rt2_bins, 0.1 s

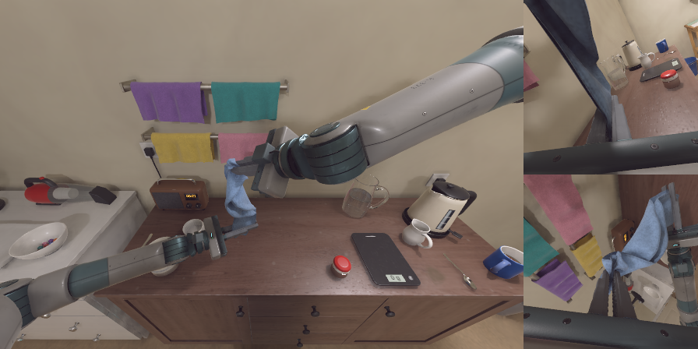R 518 60 559, 61 62 -49, -76 29 -59, 7. L 560 31 286, 44 -90 -9, -85 -38 -37, 5. Base. Head 0 35. Camera 143 1 802, 82 0 -58, 0 -100 0

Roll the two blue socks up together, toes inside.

0 128 127 128 119 121 137 243 128 128 128 128 128 128 246 128 128 128 128 128
